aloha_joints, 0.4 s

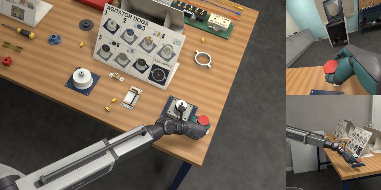R joints 20 76 148 127 25 -52, 796 -320 88, 82 0 -57, 0 -100 0, 25, tips 15 13 122, 14 75 123, 7 32 74, -8 28 68, -17 30 59. Torso joints 617. Camera 64 -391 1377, 45 25 -86, 58 -81 7
[0.350, 1.335, 0.148, 2.217, 0.436, -0.902, 0.27, 0.015, 0.013, 0.122, 0.014, 0.075, 0.123, 0.007, 0.032, 0.074, -0.008, 0.028, 0.068, -0.017, 0.030, 0.059, 0.617]

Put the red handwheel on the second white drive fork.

[0.282, 1.406, 0.106, 2.280, 0.529, -0.942, 0.11, 0.016, 0.027, 0.120, 0.016, 0.058, 0.121, 0.007, 0.031, 0.072, -0.008, 0.028, 0.065, -0.017, 0.031, 0.057, 0.617]
